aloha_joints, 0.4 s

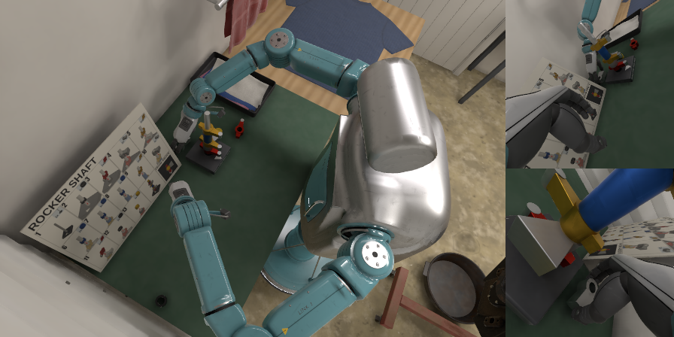R joints 91 29 -107 71 108 -32 -48, 610 -111 23, 23 -6 -97, 26 97 0, 54, tips 15 11 125, 21 80 125, 3 80 125. L joints 98 52 -89 109 83 -54 3, 513 158 163, 9 6 -99, -57 82 0, 49, tips 15 -15 125, 21 -79 126, 4 -79 126. Torso joints 304. Base. Camera 357 414 1012, -2 -44 -90, -97 -20 11
[1.704, 0.903, -1.555, 1.907, 1.446, -0.947, 0.047, 0.51, 0.015, -0.015, 0.125, 0.021, -0.079, 0.126, 0.004, -0.079, 0.126, 1.592, 0.498, -1.870, 1.237, 1.893, -0.562, -0.839, 0.57, 0.015, 0.011, 0.125, 0.021, 0.080, 0.125, 0.003, 0.080, 0.125, 0.304, 0.000, 0.000, 0.000]

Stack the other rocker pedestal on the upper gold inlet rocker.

[1.705, 0.903, -1.555, 1.908, 1.445, -0.948, 0.049, 0.51, 0.015, -0.015, 0.125, 0.021, -0.079, 0.126, 0.004, -0.079, 0.126, 1.644, 0.561, -1.854, 1.311, 1.882, -0.605, -0.813, 0.41, 0.016, 0.032, 0.122, 0.020, 0.066, 0.123, 0.004, 0.071, 0.123, 0.304, 0.000, 0.000, 0.000]
